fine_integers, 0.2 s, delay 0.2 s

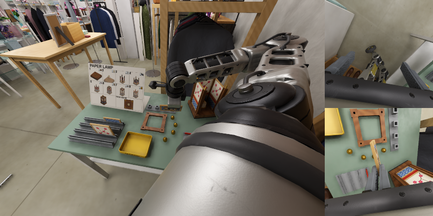R 296 -380 218, 20 -28 -94, 56 -75 34, 5. L 240 400 331, 0 0 -100, 79 -62 0, 110. Base. Head -50 45. Camera 93 -62 575, 46 -54 -71, -77 -64 0
29584,-37983,21760,26609,8838,1507,475,23979,40000,33134,28258,13719,-15,11000,0,0,0,-8717,7839

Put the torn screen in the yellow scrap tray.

33535,-28898,15709,25691,7585,1791,0,23967,40012,33128,28254,13718,-17,11000,-1,2,0,-8689,7842
